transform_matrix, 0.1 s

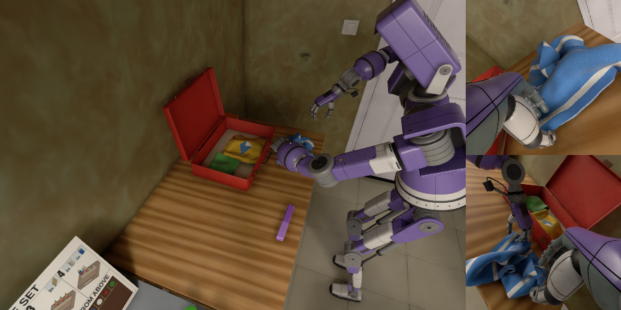R 360 -264 203, -1 0 -100, 92 40 -1, 37, tips 15 21 124, 21 72 125, 4 73 125, -12 73 121. L 503 -98 17, 1 -5 -100, -15 99 -5, 31, tips 15 -23 124, 21 -70 126, 4 -70 125, -12 -68 122. Base. Camera 344 953 1009, 28 -68 -67, -94 -35 -3
right matrix: -0.403 0.915 -0.007 0.360 0.915 0.403 0.001 -0.264 0.003 -0.006 -1.000 0.203; gripper: 0.037; thumb: 0.015 0.021 0.124; index: 0.021 0.072 0.125; middle: 0.004 0.073 0.125; ring: -0.012 0.073 0.121
left matrix: -0.989 -0.145 0.007 0.503 -0.146 0.988 -0.052 -0.098 0.000 -0.053 -0.999 0.017; gripper: 0.031; thumb: 0.015 -0.023 0.124; index: 0.021 -0.070 0.126; middle: 0.004 -0.070 0.125; ring: -0.012 -0.068 0.122
base: 0.000 0.000 0.000

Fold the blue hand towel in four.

right matrix: -0.403 0.915 -0.006 0.361 0.915 0.403 0.000 -0.264 0.003 -0.006 -1.000 0.203; index: 0.021 0.073 0.125
left matrix: -0.989 -0.146 0.007 0.504 -0.146 0.988 -0.048 -0.099 0.000 -0.048 -0.999 0.015; gripper: 0.023; thumb: 0.015 -0.026 0.124; index: 0.021 -0.064 0.126; middle: 0.004 -0.066 0.125; ring: -0.012 -0.062 0.122
